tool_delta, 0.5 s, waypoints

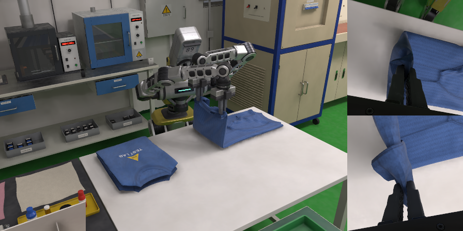R 212 658 1405, 0 100 0, 87 0 49, 8. L 113 658 1574, 0 100 0, 87 0 50, 6. Base. Camera 854, -1 43 90, 100 3 0

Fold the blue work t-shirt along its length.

R502473500500500507499 L502485499500500506499 B500500536
